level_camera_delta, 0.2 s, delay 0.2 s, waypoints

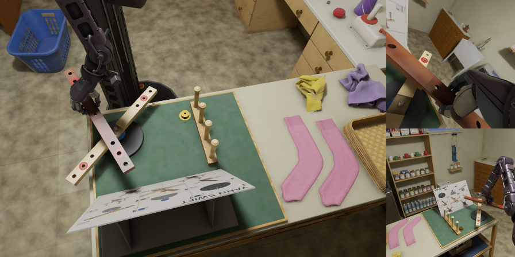R -304 666 464, 0 100 0, -79 0 -62, 30, tips 13 16 104, 18 59 106, 4 59 105, -11 58 102, -24 55 91. Base. Camera 1678, 4 86 51, 100 -4 0

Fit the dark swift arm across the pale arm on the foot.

R533531490499462499486t500529490i499484496m500492498r501495499l500500500
